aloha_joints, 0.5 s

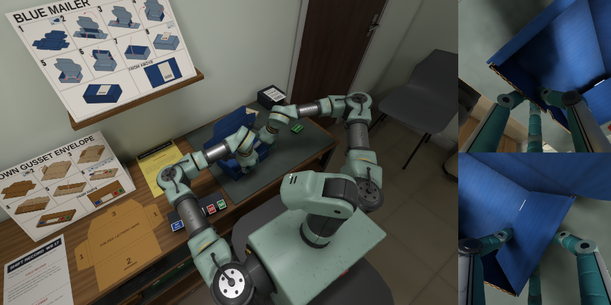R joints 103 52 -105 116 -119 80 -57, 508 -221 43, 28 15 -95, 18 -98 -10, 54, tips 0 -46 147, 28 16 147, -23 14 147. L joints 88 5 -82 102 -130 107 64, 430 -98 52, 8 -18 -98, 100 5 8, 0, tips 0 9 146, 3 -3 146, -6 -2 146. Torso joints 283. Base. Camera -42 234 862, 57 -29 -77, -52 -85 -6
[1.536, 0.096, -1.437, 1.776, -2.276, 1.864, 1.118, 0.00, 0.000, 0.009, 0.146, 0.003, -0.003, 0.146, -0.006, -0.002, 0.146, 1.790, 0.903, -1.827, 2.016, -2.076, 1.393, -0.991, 0.38, 0.000, -0.046, 0.147, 0.028, 0.016, 0.147, -0.023, 0.014, 0.147, 0.283, 0.000, 0.000, 0.000]

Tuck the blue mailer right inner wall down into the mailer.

[1.530, 0.094, -1.442, 1.773, -2.277, 1.862, 1.117, 0.31, 0.000, -0.019, 0.125, -0.032, 0.018, 0.108, 0.029, 0.017, 0.110, 1.810, 0.871, -1.860, 2.019, -2.124, 1.440, -0.970, 0.33, 0.000, -0.045, 0.147, 0.028, 0.016, 0.147, -0.014, 0.009, 0.147, 0.283, 0.000, 0.000, 0.000]
